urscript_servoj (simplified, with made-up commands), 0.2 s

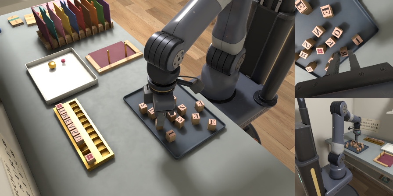R joints -15 16 91 0 73 -136, 431 97 850, 0 0 -100, 48 88 0, 26. Torso joints 284. Base. Camera 706 423 1390, -39 -55 -74, -82 58 0
servoj([-0.2563, 0.2726, 1.5859, -0.0033, 1.2800, -2.3821])
rq_move(195)
set_torso([0.284])
set_base([0.000, 0.000, 0.0000])

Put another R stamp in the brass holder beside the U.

servoj([-0.2541, 0.2871, 1.6110, 0.0047, 1.2385, -2.3868])
